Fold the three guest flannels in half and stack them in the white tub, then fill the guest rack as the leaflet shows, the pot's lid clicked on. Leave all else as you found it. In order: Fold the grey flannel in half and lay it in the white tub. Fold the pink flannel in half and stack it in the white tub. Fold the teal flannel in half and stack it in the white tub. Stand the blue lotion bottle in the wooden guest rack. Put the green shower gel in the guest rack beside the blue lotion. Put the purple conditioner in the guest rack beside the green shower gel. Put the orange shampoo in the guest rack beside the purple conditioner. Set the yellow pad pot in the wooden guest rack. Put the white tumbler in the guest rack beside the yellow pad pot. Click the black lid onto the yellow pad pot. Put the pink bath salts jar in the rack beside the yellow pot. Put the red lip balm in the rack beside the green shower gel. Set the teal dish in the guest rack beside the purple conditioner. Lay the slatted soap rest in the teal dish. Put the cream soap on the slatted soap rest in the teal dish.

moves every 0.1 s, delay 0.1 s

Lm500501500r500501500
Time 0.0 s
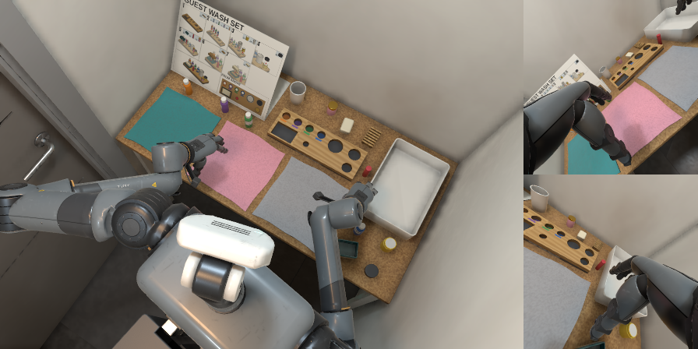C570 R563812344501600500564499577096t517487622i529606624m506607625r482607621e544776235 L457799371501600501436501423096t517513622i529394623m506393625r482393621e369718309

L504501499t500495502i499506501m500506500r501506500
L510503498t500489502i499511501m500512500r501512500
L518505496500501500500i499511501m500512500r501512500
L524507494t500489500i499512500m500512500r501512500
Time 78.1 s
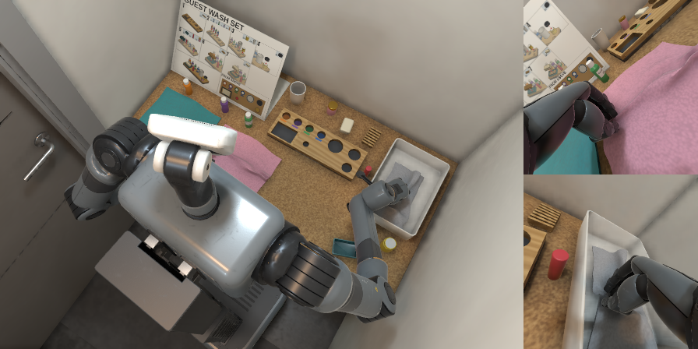C570 R602847362501600500587499549006t516534624i524558625m506554625r487549621e561763269 L457849406500600500440500420007t517465623i525442624m506439624r487445621e386764329

Rt504529488i499486494m500493495
Rt505537482i498480491m500490494
Rr500499500
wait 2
R501500499r500499499
R501497499
R502493498e506495496
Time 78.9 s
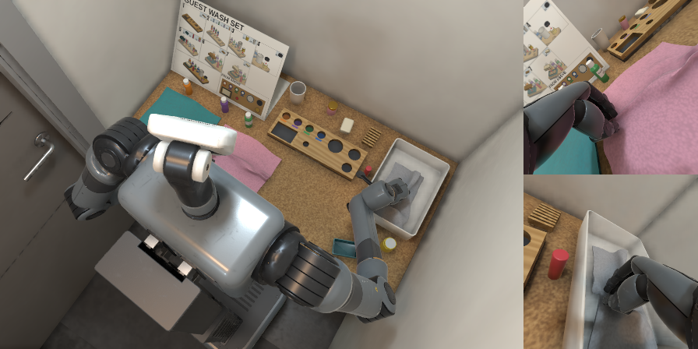C570 R602847362500600500587500549002t516537624i524557624m506555625r487551622e561763269 L457849406500600500440500420007t517465623i525442624m506439624r487445621e386764329

R503490498
R504490498
R505491497
R506491497
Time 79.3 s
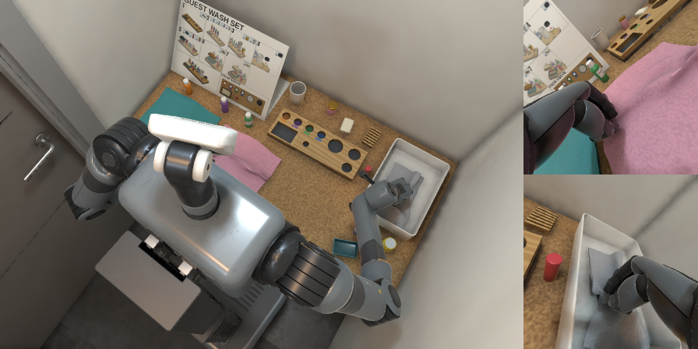C570 R604843361500600500587500549002t516537624i524556624m506555625r487551621e564761266 L457849406500600500440500420007t517465623i525442624m506439624r487445621e386764329

R507492496
R507493496
R508493496
R506494497
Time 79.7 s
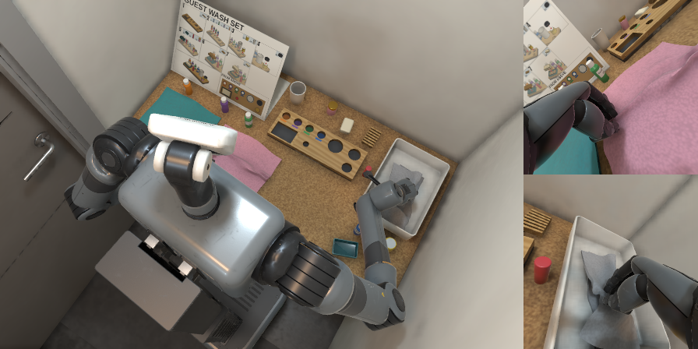C570 R607840359500600500587500549002t516537624i524556624m506555625r487551621e565759264 L457849406500600500440500420007t517465623i525442624m506439624r487445621e386764329

R503497498
hold
hold
hold
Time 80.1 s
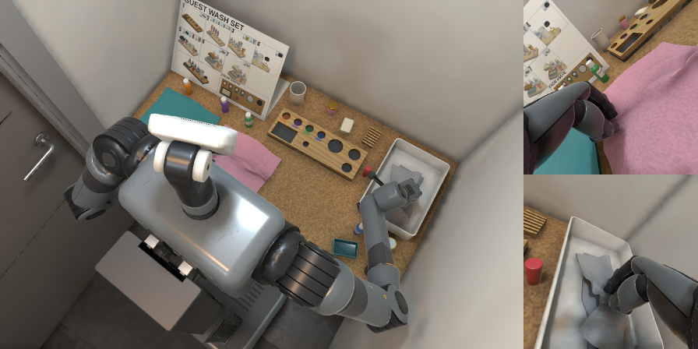C570 R608838358500600500587500549002t516537624i524556624m506555625r487551621e566758264 L457849406500600500440500420007t517465623i525442624m506439624r487445621e386764329

R499502500
R498504501500498500500
R497507501500497500500
R496509502500496500500
R495510502500496500500
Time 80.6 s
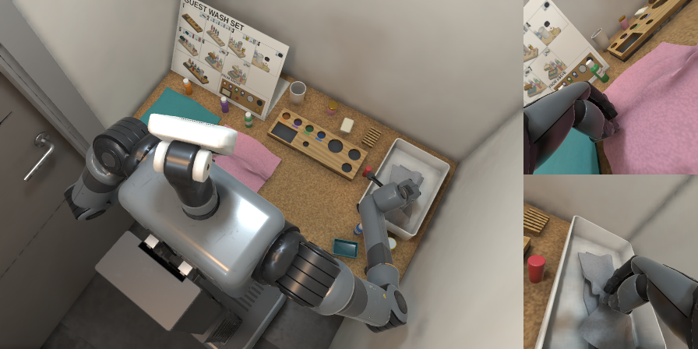C570 R607841359500600500586500551002t516537624i524556624m506555625r487551621e565759264 L457849406500600500440500420007t517465623i525442624m506439624r487445621e386764329

R496510501500496500500
R496510501500495500500
R497510501500494500500
R498507501500495500500
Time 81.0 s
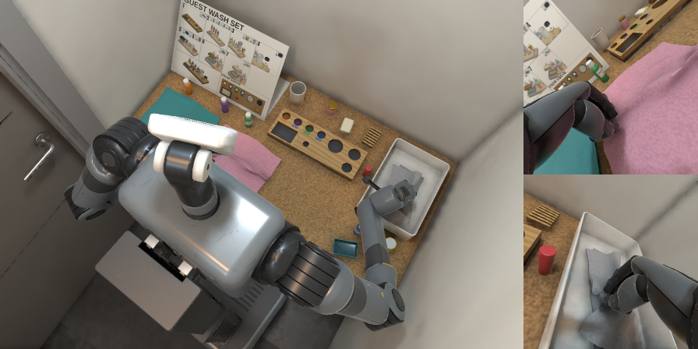C570 R606845359500600500583500556002t516537624i524556624m506555625r487551621e565760265 L457849406500600500440500420007t517465623i525442624m506439624r487445621e386764329

R499505500
R500503500500499500500
hold
hold
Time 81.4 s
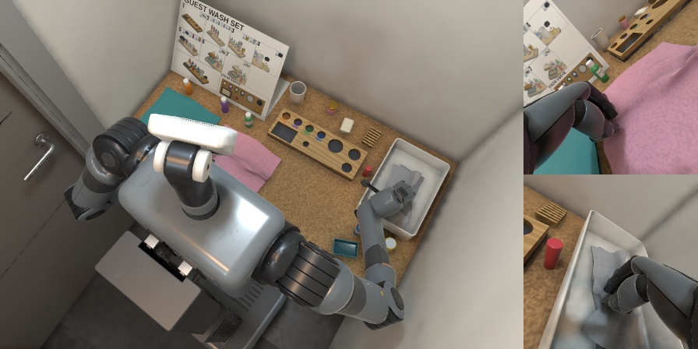C570 R605847359501600500580500560002t516537624i524557624m506555625r487551621e564760266 L457849406500600500440500420007t517465623i525442624m506439624r487445621e386764329

Rt504530486i499485493m500492496r500502500
Rt502510495i500500498m500505499r499509501
Rt500484500i502517500m500519500r498526501
Rt500475501i502522501m500523500r497528500
Rt500472501i502523501m500521500r498520499
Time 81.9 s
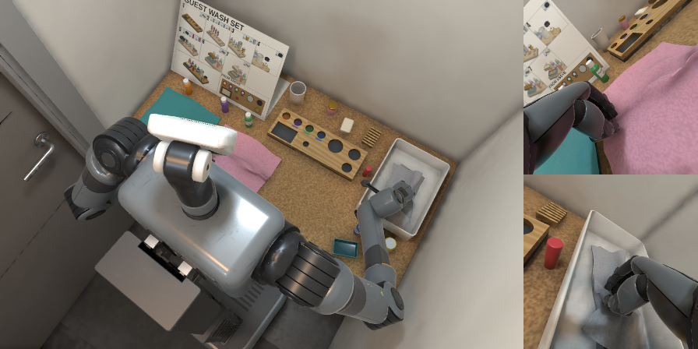C570 R605847359500600500580500560016t517533623i525565624m506566624r486567622e564760266 L457849406500600500440500420007t517465623i525442624m506439624r487445621e386764329

Rt500477499i502516500m500516499
Rt501485498i501510499m500510499
R500500500
Rt500501500i500501500m500503500r500498500
